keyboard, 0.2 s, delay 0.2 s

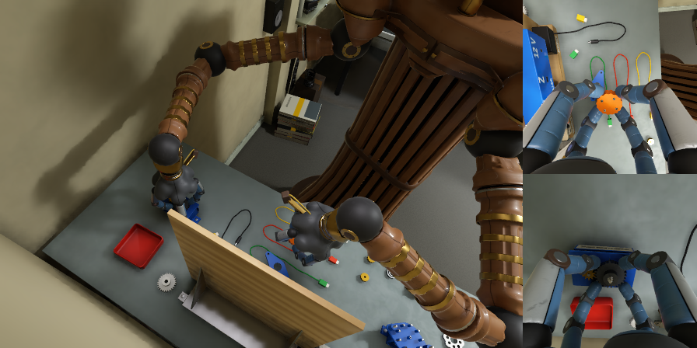R -186 898 471, 0 100 0, 33 0 -94, 52, tips 0 -35 178, 33 0 178, 0 36 178, -34 0 178. L 157 755 312, -22 94 26, -13 -29 95, 35, tips 0 26 178, 27 0 179, 1 -28 179, -27 -3 179. Base. Camera 965, 7 83 56, 100 -9 0

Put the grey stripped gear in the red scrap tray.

R> r14 s1 x15 ring -1 0 1 L> x15
